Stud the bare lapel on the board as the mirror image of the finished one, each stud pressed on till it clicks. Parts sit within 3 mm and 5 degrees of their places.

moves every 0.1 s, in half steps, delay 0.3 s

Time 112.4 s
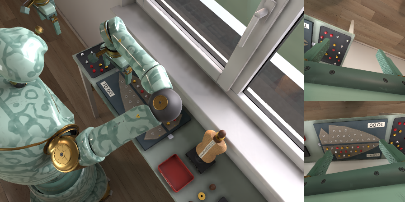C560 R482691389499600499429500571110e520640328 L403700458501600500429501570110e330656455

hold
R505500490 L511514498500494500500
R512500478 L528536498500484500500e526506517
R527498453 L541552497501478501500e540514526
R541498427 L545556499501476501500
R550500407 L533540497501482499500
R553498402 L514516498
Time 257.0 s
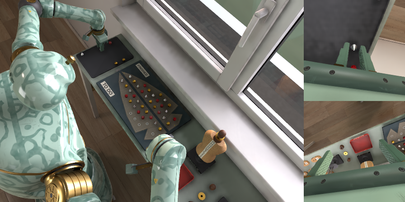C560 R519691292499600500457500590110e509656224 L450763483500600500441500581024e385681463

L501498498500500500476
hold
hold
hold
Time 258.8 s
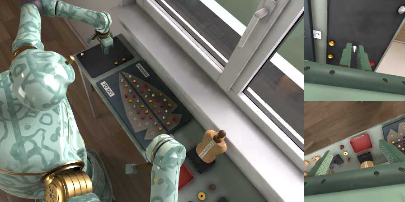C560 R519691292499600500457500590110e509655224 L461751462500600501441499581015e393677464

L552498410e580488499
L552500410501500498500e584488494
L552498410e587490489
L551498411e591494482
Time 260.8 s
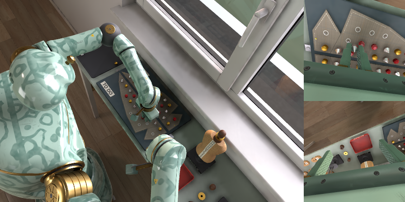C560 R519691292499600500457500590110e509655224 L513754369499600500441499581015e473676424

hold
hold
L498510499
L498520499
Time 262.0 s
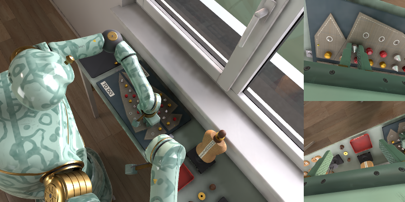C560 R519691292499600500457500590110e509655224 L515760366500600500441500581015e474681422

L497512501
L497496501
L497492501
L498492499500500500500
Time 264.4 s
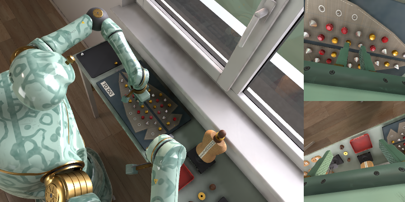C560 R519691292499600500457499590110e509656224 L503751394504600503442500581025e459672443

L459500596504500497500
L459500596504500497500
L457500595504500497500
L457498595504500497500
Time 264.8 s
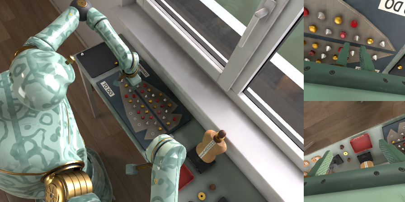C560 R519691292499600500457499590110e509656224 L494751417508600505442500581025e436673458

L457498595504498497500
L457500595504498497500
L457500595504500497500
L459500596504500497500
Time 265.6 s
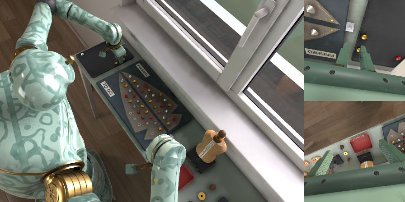C560 R519691292499600500457499590110e509656224 L477751457513599509441500581025e403677465

L460506594503500495500
L461510592504500497500
L464510585504500497500
L476510564
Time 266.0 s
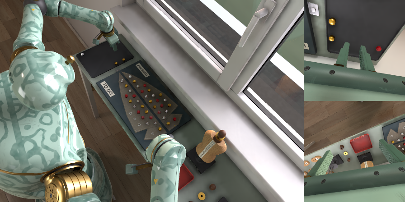C560 R519691292499600500457499590110e509656224 L467752481516598511442501581025e389679464

L483508541503500499500
L493502519
hold
hold
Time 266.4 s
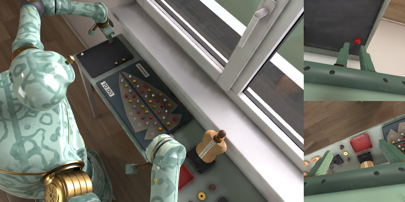C560 R519691292499600500457500590110e509656224 L462754495518598512442500581025e387679463

hold
L504516502
L507532504
L507536504
L505530503
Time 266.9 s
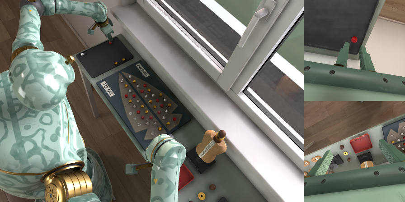C560 R519691292499600500457500590110e509655224 L462755496518598513442500581025e387680463

L504518502
L502508501
L500502500
hold
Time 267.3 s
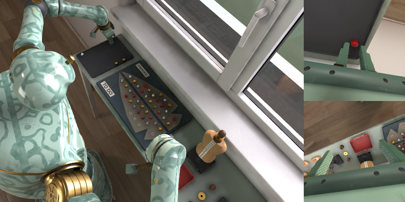C560 R519691292499600500457500590110e509655224 L463762497518598513442500581025e391681464

L498500499501500498475
hold
hold
L500498500
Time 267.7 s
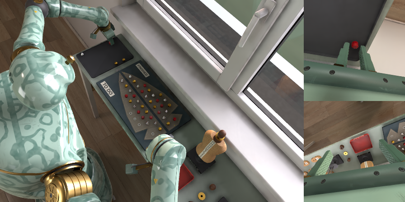C560 R519691292499600500457500590110e509655224 L463763497518597513442500581025e391681464

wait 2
L498486499
L496474495
L496462487
L500456473
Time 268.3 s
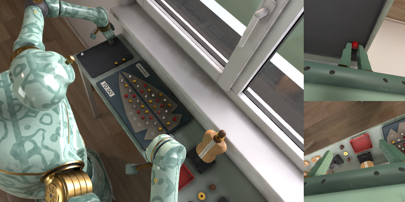C560 R519691292499600500457500590110e509655224 L463763497519597513442500581015e390681464

L513458450
L525470425e499488502
L538484409
L544494403
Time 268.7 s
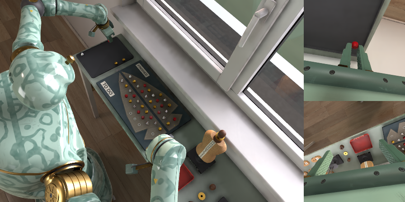C560 R519691292499600500457500590110e509655224 L463754493519597514442500581015e386679463

L544500399
L544500399
L546500400
L546498400e565490505
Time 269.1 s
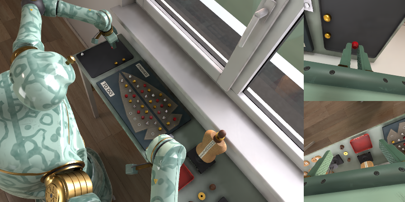C560 R519691292499600500457500590110e509656224 L470751476518597514442500581015e390678464

L546498400501500498500e576488501
L546498400
L546500400
L546498400
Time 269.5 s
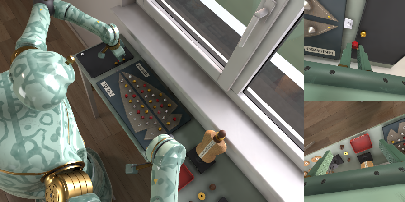C560 R519691292499600500457500590110e509656224 L481751451518597513442500581015e407676465

L544498399
L546498400
L546500400
L544500399
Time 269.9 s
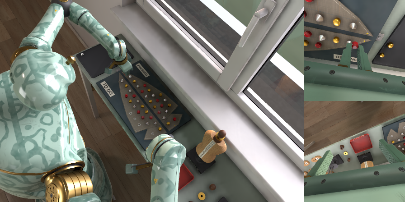C560 R519691292499600500457500590110e509656224 L490751428518597514442499581015e428675462

L544498399499500497500
L546498400
L546498400
L544498399
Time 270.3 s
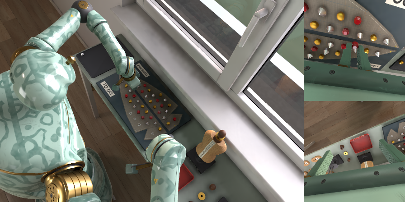C560 R519691292499600500457500590110e509656224 L499751409517598514442499581015e444675454

L544498399
L544498399
L544500399
L544502403
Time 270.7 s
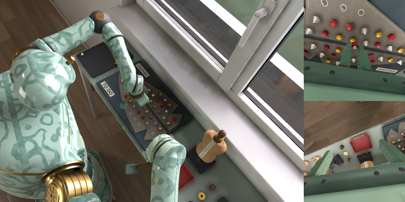C560 R519691292499600500457500590110e509656224 L510751384518597514441499581015e467674434

L538504414
L529504432
L519504460
L508504484
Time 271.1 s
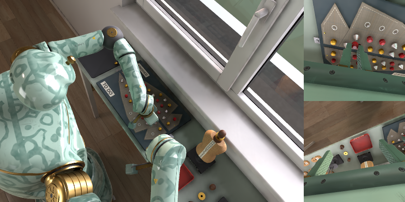C560 R519691292499600500457500590110e509656224 L519752362517598514441499581015e478676414

L502502496
hold
hold
L500510500
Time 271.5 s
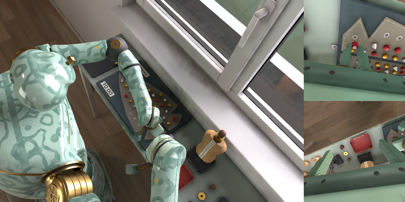C560 R519691292499600500457500590110e509656224 L522753355518597513441500581015e479677409

L498520499
L497520501
L497516501
L498516499
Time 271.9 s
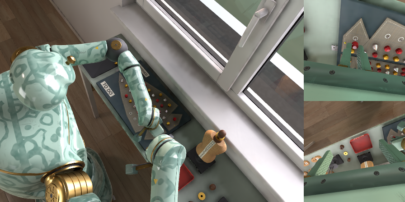C560 R519691292499600500457499590110e509656224 L522755354518597513442500581015e480679408

L498516499
L500514500
L500514500
L500516500
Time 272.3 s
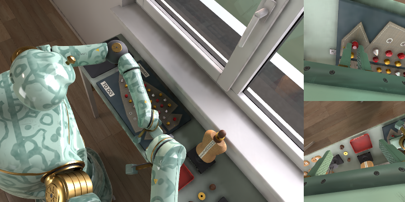C560 R519691292499600500457499590110e509656224 L522759354518597513442500581015e480682408

L499520502
L499522502
L499526502
L501528503
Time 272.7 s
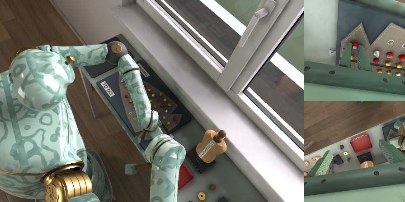C560 R519691292499600500457500590110e509656224 L522759354519597513442500581015e480682408

L501528503
L501528503
L501524503
L499510502
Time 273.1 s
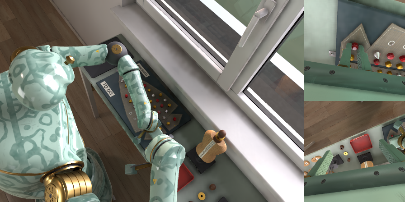C560 R519691292499600500457500590110e509656224 L522760354519597513442500581015e480683408

L497494501
L498492499
hold
L498490499
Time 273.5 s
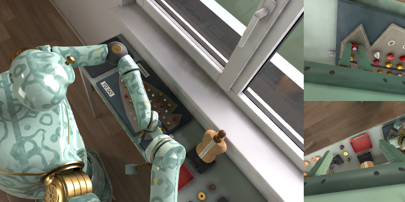C560 R520691292499600500457499590110e509656224 L522760354518597513442500581015e480682408

hold
L498490499500500500510
hold
hold
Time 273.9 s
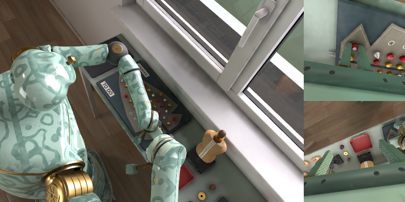C560 R520691292499600500457499590110e509656224 L522760354518597513441500581015e480683408

L497500501
hold
L497494501
L497482501
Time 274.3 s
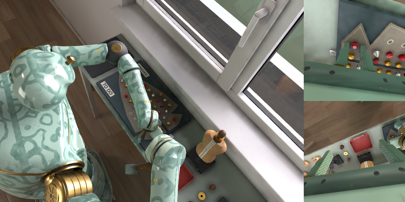C560 R519691292499600500457500590110e509656224 L522759354518597513441500581025e480682408

L496472507
L493468519
L484472544
L473480569
